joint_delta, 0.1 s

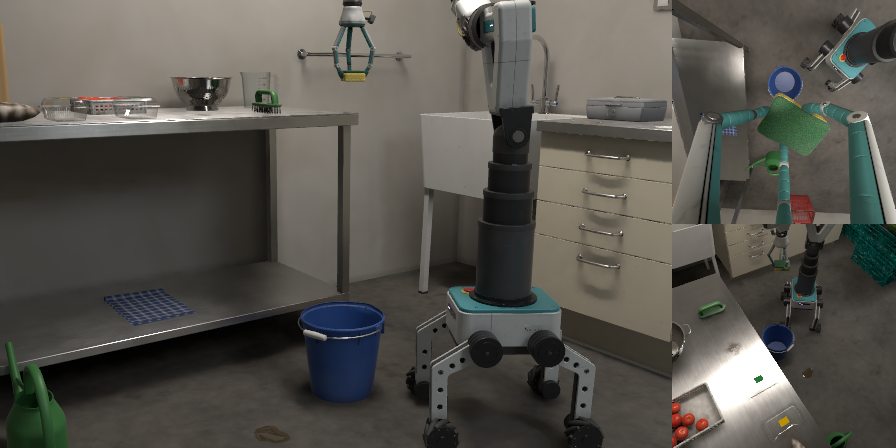R joints -15 133 22 112 -53 72 114, 442 -260 1041, 0 0 -100, -13 99 0, 56, tips 0 -29 200, 32 19 200, -32 19 200. Torso joints 289. Base. Camera 560 1983 1050, -3 -98 -21, -100 3 1

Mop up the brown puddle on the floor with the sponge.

R500499499500500500499485t500503499i496497499m504497499 B507531486
